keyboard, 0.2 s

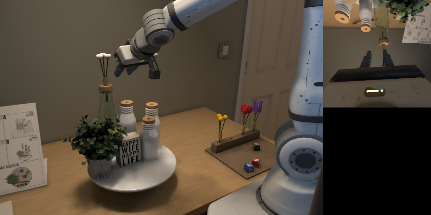R -119 188 785, -50 63 60, -77 1 -64, 34. Base. Camera 591, 0 37 93, 100 0 0

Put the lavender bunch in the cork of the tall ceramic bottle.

> d44 f2 w12 k3 l3
